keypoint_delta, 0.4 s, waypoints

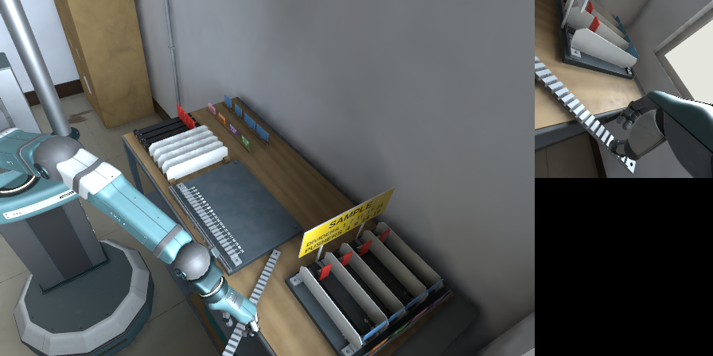R -7 880 354, -4 99 -10, 93 0 -36, 29, tips 15 25 124, 24 69 125, 7 68 125. Base. Camera 948, 5 72 70, 100 -7 0

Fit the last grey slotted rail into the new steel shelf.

R533501574508502523507502521t500500500i500500500m500500500 B500500500
